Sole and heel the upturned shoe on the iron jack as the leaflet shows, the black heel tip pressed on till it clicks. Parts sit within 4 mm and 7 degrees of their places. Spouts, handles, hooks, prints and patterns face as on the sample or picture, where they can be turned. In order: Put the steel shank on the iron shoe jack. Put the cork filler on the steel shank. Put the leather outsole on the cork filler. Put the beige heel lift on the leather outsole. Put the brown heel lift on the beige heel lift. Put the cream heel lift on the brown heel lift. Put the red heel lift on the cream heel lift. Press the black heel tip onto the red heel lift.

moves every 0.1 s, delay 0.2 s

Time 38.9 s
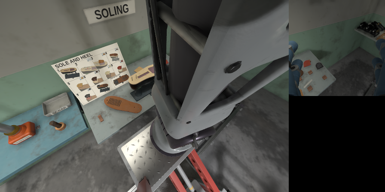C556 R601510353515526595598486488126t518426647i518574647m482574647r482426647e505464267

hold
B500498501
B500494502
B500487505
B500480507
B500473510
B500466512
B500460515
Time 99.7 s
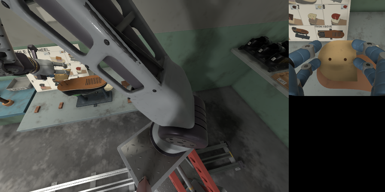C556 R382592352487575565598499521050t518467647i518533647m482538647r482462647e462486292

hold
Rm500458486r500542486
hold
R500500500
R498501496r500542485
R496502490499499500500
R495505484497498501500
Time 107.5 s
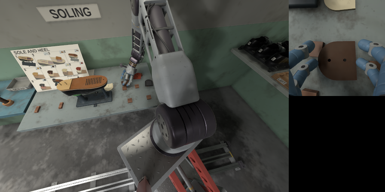C556 R459652389451582469469517593072t518456646i518544646m482543646r482456647e502518364

Rt500502500i500498500m500498500r500502500
Rt500505500i500495500m500494500r500505500
Rt500509500i500491500m500491500r500509500
Rt500510500i500495500m500495500r500505500
Rt500505500i500495500m500495500r500505500
Rt500504500i500495500m500500501r500505500
Rr500505500
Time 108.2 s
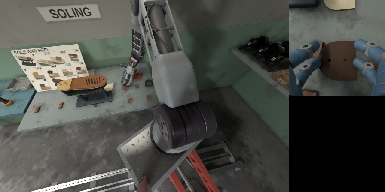C556 R459651389452582469469517593055t518466646i518537646m482538646r482462647e502518364

Rt500502500m500496500r500504500
Rt500508499i500489498m500486498r500513498
Rt500515496i500479494m500474494r500524494
R500501500t500518494i500475492m500468491r500531491
Rt500493501i500508502m500493500r500506500
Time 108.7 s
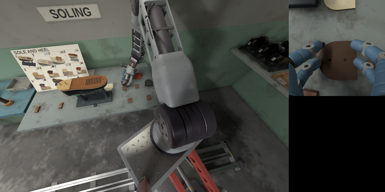C556 R459651389452582469469517593034t518475645i518524645m482538647r482463647e502518364

Rm500492500r500507500
Rm500491499r500508499
Rm500490499r500509499
Rm500489499r500510499
R500499500m500488498r500512499
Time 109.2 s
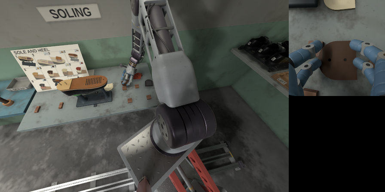C556 R459651389452582469469517593047t518468646i518531647m482538647r482462647e502518364

R500494501m500487498
R498486502500502500500m500486498r500514498
R496479503500505500500m500485498r500515498
R492472503501508500500m500484497r500516497
R488466502502511500500m500483497r500517497
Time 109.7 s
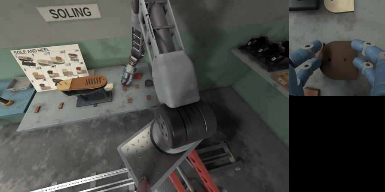C556 R458647390451582470472517594048t518468646i518532647m482537647r482462647e502514362

R484459499502515500500m500482497r500518497
R481454495502518500500m500481496r500519496
R479451491503519500500m500480496r500520496
R477450487504518500500m500479496r500521495
R477451484504518500500m500478495r500522495
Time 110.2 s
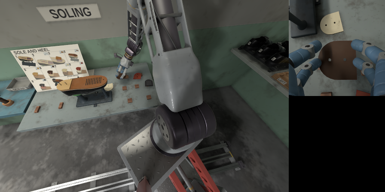C556 R450626389445583488498513599048t518468646i518532647m482537647r482462647e501496347

R477453480504519500500m500477495r500523495
R476456476504519500500r500523494
R476459474504519500500m500475494r500524494
R476463474505518501500r500525493
R476466474505518501500m500473493r500526493
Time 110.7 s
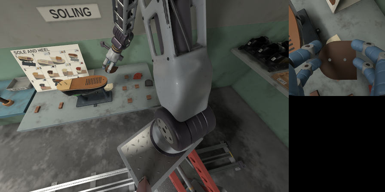C556 R438603380446583512530506595048t518468646i518532647m482538647r482462647e501477321

R476470474505518501500r500527492
R476473475504519502500m500472492r500528492
R476477477504519502500m500471492r500529492
R474480479503519502500m500470491r500530491
R473485479503519502500m500469491r500531491
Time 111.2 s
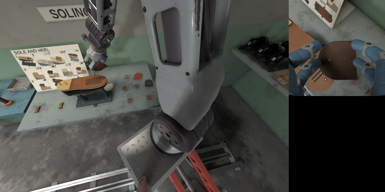C556 R426588368452580536559499581048t518468646i518532647m482538647r482463647e501468300

R473488480501519502500m500468490
R473492479500519502500m500467490r500532490
R472497478499519501500r500533489
R472502476499519500500m500465489r500534489
R473507474498519500500r500535488
